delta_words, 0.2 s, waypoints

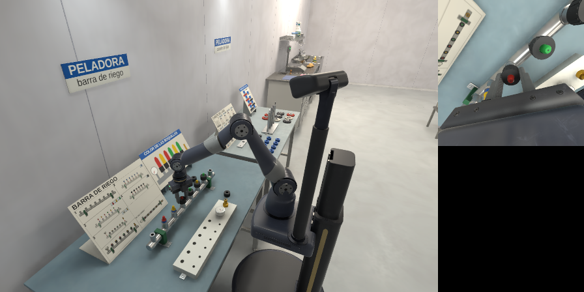R -196 812 949, 0 100 0, 80 0 60, 36. Base. Camera 925, 0 47 88, 100 1 0

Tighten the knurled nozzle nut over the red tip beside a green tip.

R down 1 away 1 tipnear 1 cw 30 close 10 B500500500
